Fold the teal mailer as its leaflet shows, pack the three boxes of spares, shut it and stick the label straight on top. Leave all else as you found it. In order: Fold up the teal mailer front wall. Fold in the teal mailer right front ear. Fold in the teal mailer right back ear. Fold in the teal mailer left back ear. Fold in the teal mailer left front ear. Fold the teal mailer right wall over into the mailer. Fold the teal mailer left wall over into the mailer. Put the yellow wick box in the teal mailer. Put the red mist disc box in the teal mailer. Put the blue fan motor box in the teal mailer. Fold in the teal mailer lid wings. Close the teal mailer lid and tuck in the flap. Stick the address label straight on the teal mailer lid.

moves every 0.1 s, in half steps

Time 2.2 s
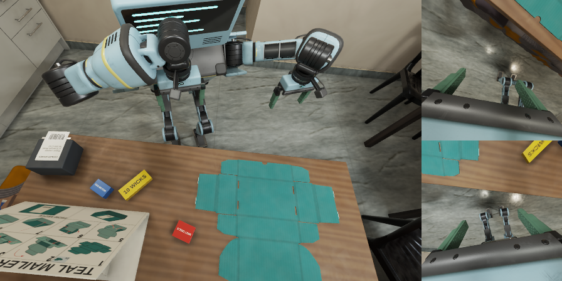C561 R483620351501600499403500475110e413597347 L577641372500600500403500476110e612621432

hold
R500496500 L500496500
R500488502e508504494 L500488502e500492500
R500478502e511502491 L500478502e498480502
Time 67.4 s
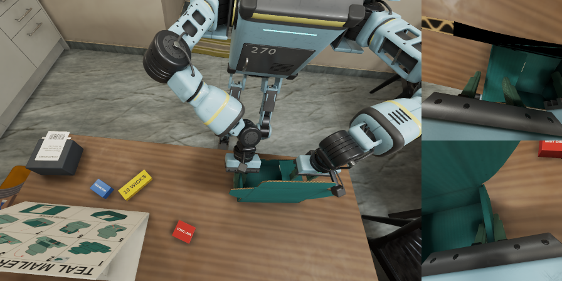C561 R533670299498583444400498500010e477581356 L583657306500600499400500503046e649579341

L496540500e488514497
L500540498500500500495
L502534498
L502528498
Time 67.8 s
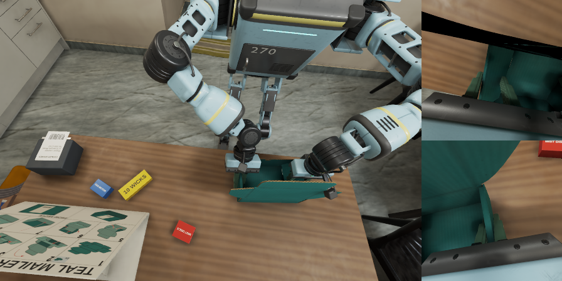C561 R533670299498583444400498500010e477581356 L583664306500600500400500503039e647582340

L502518498
hold
hold
L506512496488502493497
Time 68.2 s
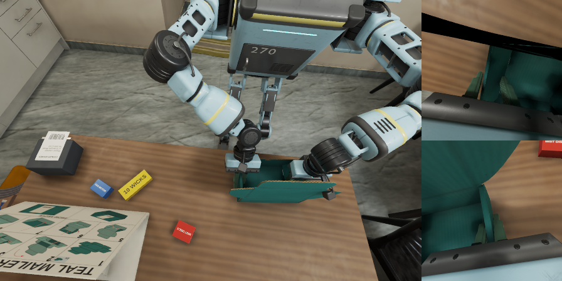C561 R533670299498583444400498500010e477581356 L583666306500600499400500503039e647583340

L510522491473502486500
L510524491467502484494
L509522489467502486490
L509514485467502490500e484484499
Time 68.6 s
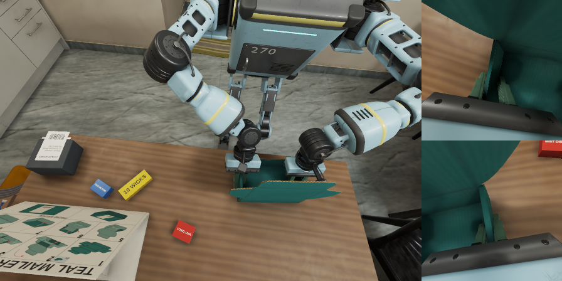C561 R533670299498583444400498500010e477581356 L585670304510596475401511504027e644581340

L509506479467502492473
L507500476468504496500
L501500478470504498500
L499502484480502497500
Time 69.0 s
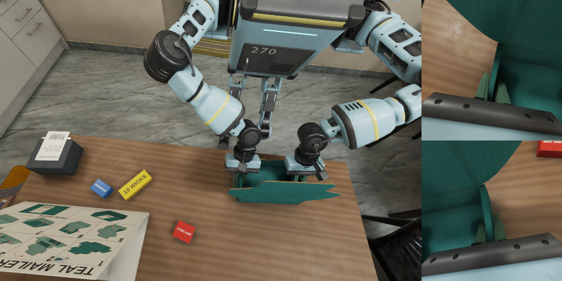C561 R533670299497583444400497502010e477581356 L586669301508589455401511503014e644579340

hold
hold
hold
L502502494495498490500
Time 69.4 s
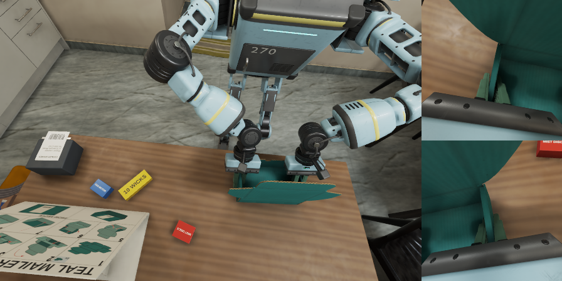C561 R533670299497583444400497502010e477581356 L586669300507589454401510504012e645579340

hold
hold
hold
R504508500496500502516 L500504492490498497507
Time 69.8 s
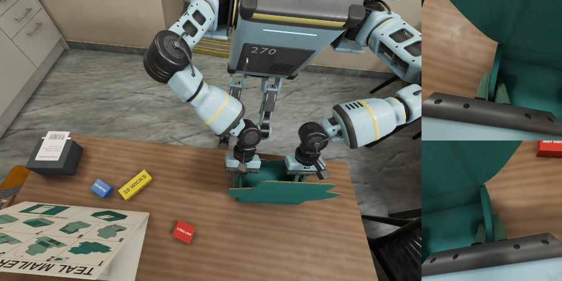C561 R533670299497583444400497502010e477581356 L586669300506588454401509504012e645579340

R504504500 L499504488482500503500
R504504500 L499504486480500505500
R502504502500500500505 L499506488483498509507
R502498508512502499500 L502512492
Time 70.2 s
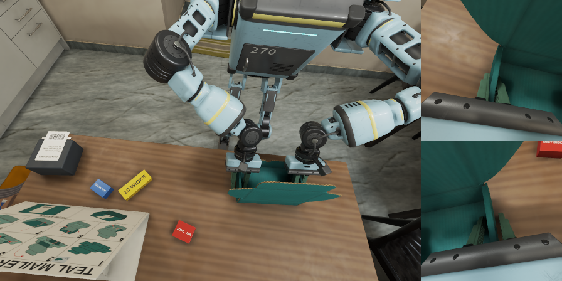C561 R533670300497584445400497502030e477581356 L585670298501582443400503504011e648581340

R501488512524502497500 L502520496496498500507
R501476514530500494500 L502524498
R499472514532500496500 L502532498
R501464512532500498500 L502538498
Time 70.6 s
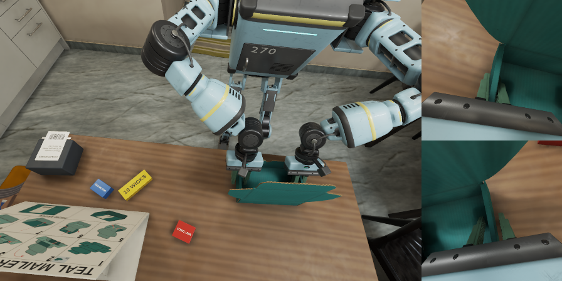C561 R533664303499594465400499502030e476576357 L585671298501583444400503503012e648582340

R500452508532500498500 L502542496
R500448506534502498500 L502540496496502498507
R500512494496500500500 L500502496500500500500
hold
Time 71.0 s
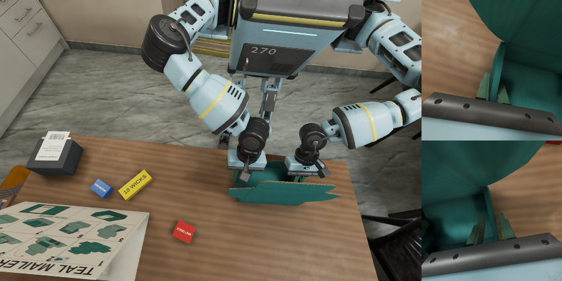C561 R533662304499596473400499502030e477573357 L585671298500584446400502503011e648583340

hold
L502504500498500498507
hold
R500502500 L502504500498498498516
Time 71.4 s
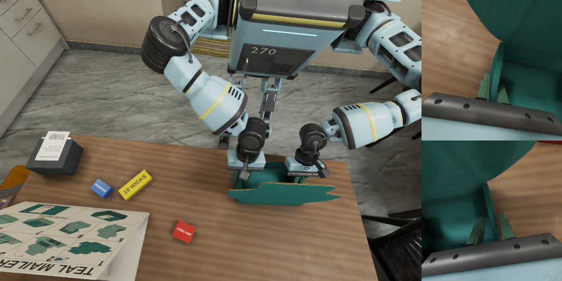C561 R533661304499596471400500502030e476574357 L585671298500584445400502503010e649583340

R498486504510500499500
R498466508520500501500 L500504500
R500456508526500500500
R503458510526500498500
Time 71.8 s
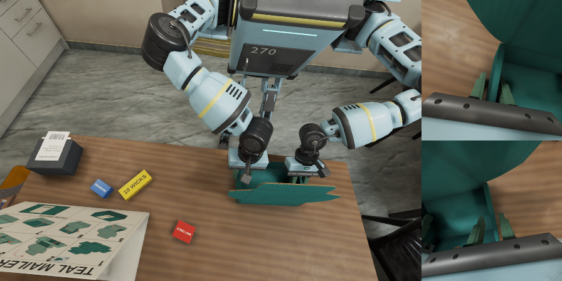C561 R533654305499599486400499502030e477572357 L585671298501583444400502503026e648583340

R501460510526502498500
R498462508524500499500
R500476506516500499500
hold
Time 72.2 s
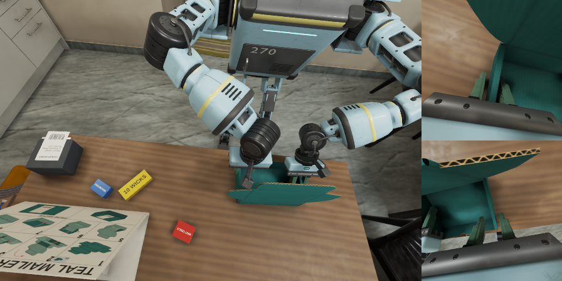C561 R533647307500600500400500502030e478571357 L585671298501583444400503503026e648583340

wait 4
R500502500
hold
hold
hold
L501496510512500499504
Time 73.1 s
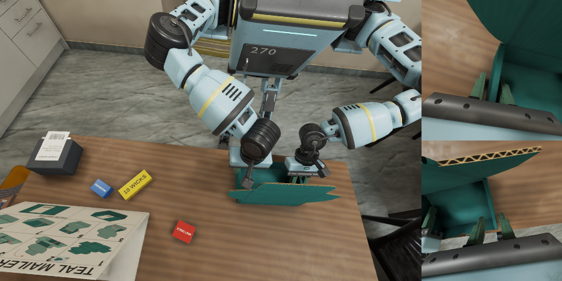C561 R533647307500600500400500502030e478571357 L585671298501583445400503503026e648583340

L501488518526500500500e508478504
L501476518530500502500e510468505
L501470518530498502500
L501462516532498500500
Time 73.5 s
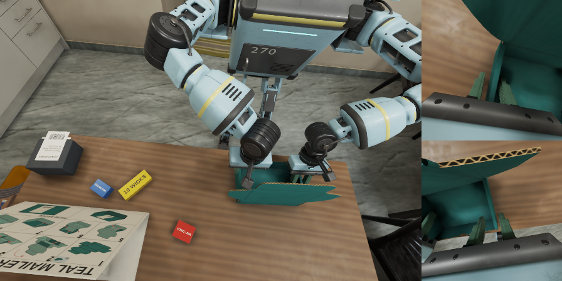C561 R533647307500600500400500502030e478571357 L585667302500593463400501502030e650577341

L501454514532500498500
L499446512530500500500
L499446512530500500500
L501448512532500498500
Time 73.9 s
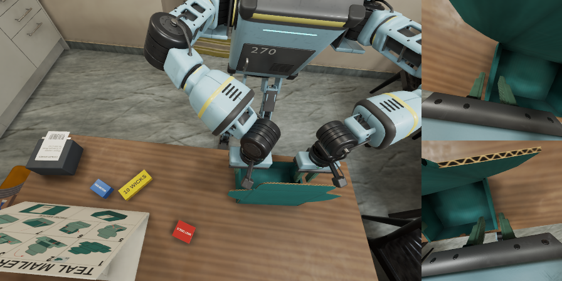C561 R533647307500600500400500502030e478571357 L585656305500599485400501502030e651574342

L501450510530500498500e492488500
L498470506518500501500e492488500
L498490502
L500500502502500500500
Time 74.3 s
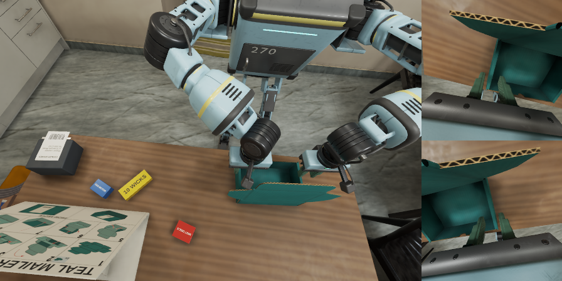C561 R533647307500600499400500502030e478571357 L585649306500600499400501503030e650571342

hold
hold
hold
hold
L500500502
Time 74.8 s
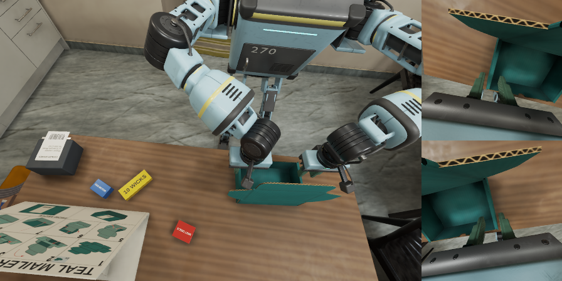C561 R533647307500600500400500502030e478571357 L585649306501600500400501503030e650572342

L500498504
hold
hold
hold
R458502497496510502540
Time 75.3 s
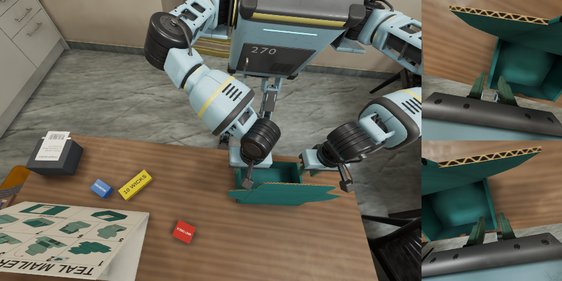C561 R533647307500600500400500502030e478571357 L585649307501600499400501503030e650571342

R413504493492520504540
R395504494488522505539
R397502494488522505500e436490536
R397502494490524505500e446490537
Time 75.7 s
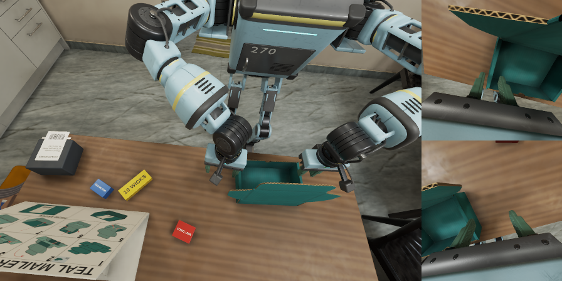C561 R513648306496600493402498518077e465570363 L585649307501600500400501503030e650571342

R399502492490524505500e444494539
R399504494490524505500e448502537 L500502500
R397500492488524505500e452496539
R397506494490524505500
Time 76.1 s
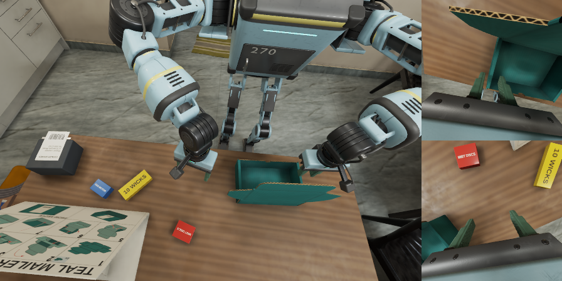C561 R491649304491599486407497536077e454569372 L585649307501600500400501503030e650572342

R399504492490522505500e456514537
R397506492490522505500e454528537
R397504494488524505500e460522536
R397502494488524505500
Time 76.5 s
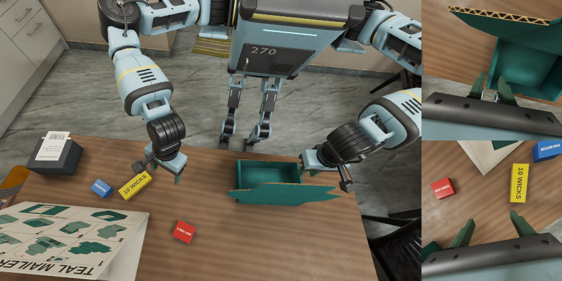C561 R469650303486597480414498552077e445573380 L585649306501600499400501503030e650572342

R397502494490524505500
R401502492490522505500
R409504493490520505500 L500500500
R430502496492516504500e485520517
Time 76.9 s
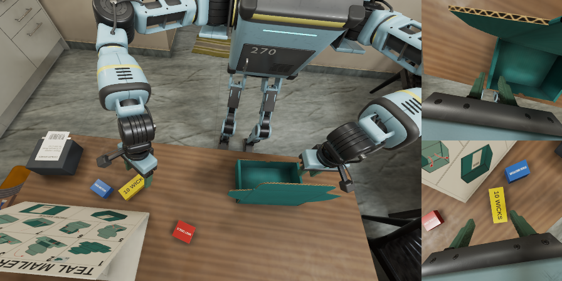C561 R447650301479595476424500565077e440576385 L585649307501600499400501503030e650572342

R450500497494512504500
R474500498
R492498498
hold
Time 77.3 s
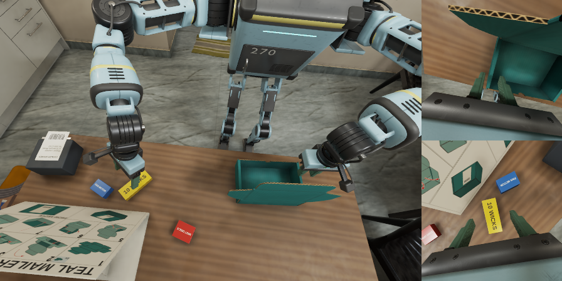C561 R440650301476594475428500569077e438578387 L585649307501600500400501503030e650572342

R500502500
R500506500500500500496
R504536498
R506566496500500500496
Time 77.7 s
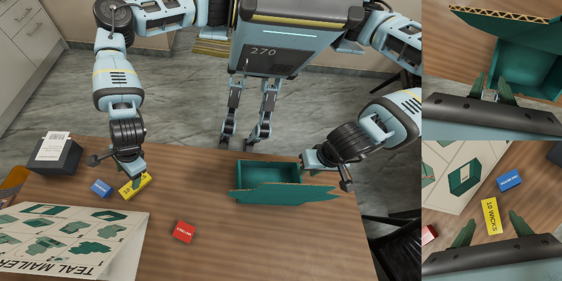C561 R441656301476594475428500569069e438579386 L585649307501600499400501503030e650572342

R506578496
R504574498500500500496
R502560500
R500542500498500500496
